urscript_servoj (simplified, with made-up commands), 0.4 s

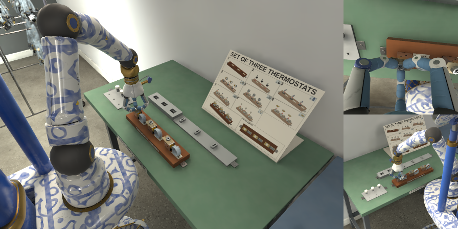R joints -68 23 -25 115 14 45 139, 336 302 912, 0 0 -100, -23 -97 0, 13, tips 0 -15 132, 13 6 132, -12 7 132. Torso joints 512. Base. Camera 124 -490 1559, 34 68 -65, 89 -46 -2
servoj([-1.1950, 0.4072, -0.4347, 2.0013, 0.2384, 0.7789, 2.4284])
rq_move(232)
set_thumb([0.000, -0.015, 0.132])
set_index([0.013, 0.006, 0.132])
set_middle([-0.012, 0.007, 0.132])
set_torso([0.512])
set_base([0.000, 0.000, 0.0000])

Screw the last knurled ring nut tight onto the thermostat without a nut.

servoj([-1.1916, 0.4051, -0.4306, 2.0010, 0.2331, 0.7801, 2.4131])
rq_move(236)
set_thumb([0.000, -0.015, 0.131])
set_index([0.012, 0.006, 0.131])
